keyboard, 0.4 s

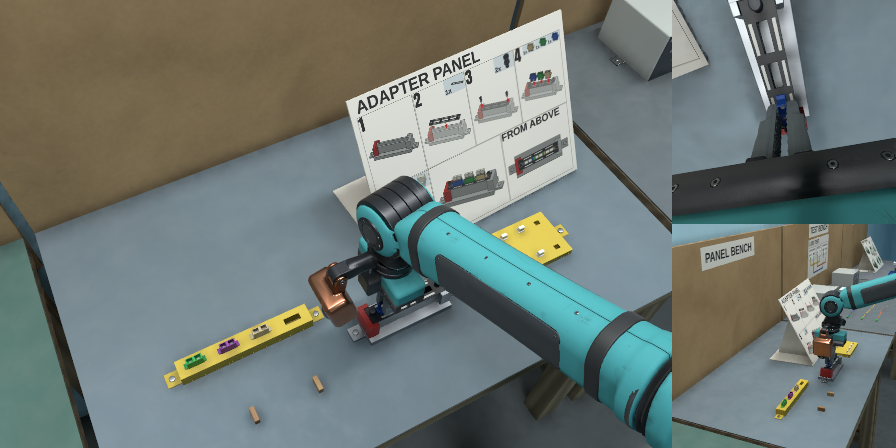R 76 901 484, 0 100 0, 45 0 -89, 8. Camera 965, 0 82 57, 100 0 0

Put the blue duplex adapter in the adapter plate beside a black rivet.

> f12 x8
